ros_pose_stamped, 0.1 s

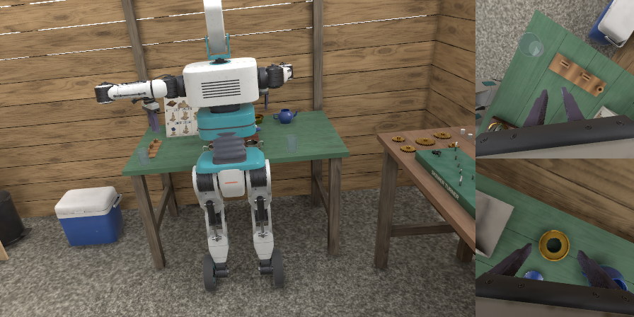R 666 -167 837, 25 6 -97, 27 -96 0, 113. L 310 429 896, 1 0 -100, 77 63 0, 35. Base. Camera -1606 -115 1619, 89 4 -45, 0 -100 -10
right_pose: {position: {x: 0.6656, y: -0.1665, z: 0.8369}, orientation: {x: -0.983, y: -0.134, z: -0.127, w: 0.015}}
right_gripper: {position: 0.1135}
left_pose: {position: {x: 0.3099, y: 0.4293, z: 0.8957}, orientation: {x: 0.428, y: 0.904, z: -0.001, w: 0.004}}
left_gripper: {position: 0.0345}
base: {forward: 0.0000, left: 0.0000, turn_left: 0.000}

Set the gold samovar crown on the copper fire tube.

right_pose: {position: {x: 0.6664, y: -0.1649, z: 0.8340}, orientation: {x: -0.982, y: -0.132, z: -0.130, w: 0.014}}
left_pose: {position: {x: 0.3101, y: 0.4295, z: 0.8952}, orientation: {x: 0.428, y: 0.904, z: -0.001, w: 0.004}}
base: {forward: -0.0002, left: 0.0000, turn_left: 0.000}
